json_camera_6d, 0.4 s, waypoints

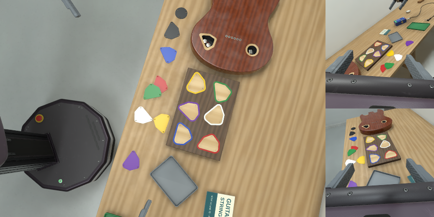R 15 282 714, 39 -73 56, 89 45 -3, 110. L -187 -289 715, 55 82 17, -81 48 32, 110. Camera 993, 0 -15 -99
{"right": {"position": [0.015, 0.282, 0.714], "rotation": [0.233, -0.511, -0.827, 0.891, 0.454, -0.030], "gripper": 0.110}, "left": {"position": [-0.187, -0.289, 0.715], "rotation": [-0.183, 0.315, -0.931, -0.815, 0.481, 0.323], "gripper": 0.110}}

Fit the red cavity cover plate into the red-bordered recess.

{"right": {"position": [0.003, 0.197, 0.768], "rotation": [0.239, -0.611, -0.754, 0.917, 0.397, -0.031], "gripper": 0.091}, "left": {"position": [-0.188, -0.289, 0.716], "rotation": [-0.184, 0.315, -0.931, -0.815, 0.481, 0.324], "gripper": 0.110}}
